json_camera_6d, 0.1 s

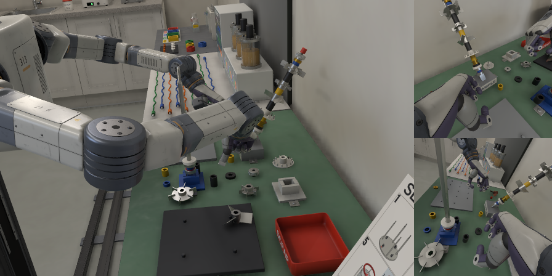R 49 53 1069, -22 82 53, 30 -45 84, 21, tips 17 22 106, 17 71 108, 7 44 74, -9 40 66, -22 39 59. L 21 -36 1297, 0 100 -2, -98 0 18, 17, tips 16 -24 106, 17 -69 107, 6 -44 73, -10 -40 65, -21 -39 59. Camera 612, -9 -90 -43
{"right": {"position": [0.049, 0.053, 1.069], "rotation": [-0.927, -0.346, 0.144, 0.300, -0.455, 0.838], "gripper": 0.021, "thumb": [0.017, 0.022, 0.106], "index": [0.017, 0.071, 0.108], "middle": [0.007, 0.044, 0.074], "ring": [-0.009, 0.040, 0.066], "little": [-0.022, 0.039, 0.059]}, "left": {"position": [0.021, -0.036, 1.297], "rotation": [-0.182, -0.015, -0.983, -0.983, 0.001, 0.182], "gripper": 0.017, "thumb": [0.016, -0.024, 0.106], "index": [0.017, -0.069, 0.107], "middle": [0.006, -0.044, 0.073], "ring": [-0.010, -0.040, 0.065], "little": [-0.021, -0.039, 0.059]}}

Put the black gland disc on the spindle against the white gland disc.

{"right": {"position": [0.070, 0.053, 1.113], "rotation": [-0.962, -0.268, 0.051, 0.171, -0.446, 0.878], "gripper": 0.021, "thumb": [0.017, 0.022, 0.106], "index": [0.017, 0.071, 0.108], "middle": [0.007, 0.044, 0.073], "ring": [-0.009, 0.040, 0.066], "little": [-0.021, 0.039, 0.059]}, "left": {"position": [0.032, -0.054, 1.339], "rotation": [-0.034, -0.022, -0.999, -0.997, 0.074, 0.033], "gripper": 0.018, "thumb": [0.016, -0.024, 0.106], "index": [0.017, -0.070, 0.107], "middle": [0.006, -0.044, 0.075], "ring": [-0.010, -0.040, 0.066], "little": [-0.021, -0.039, 0.060]}}
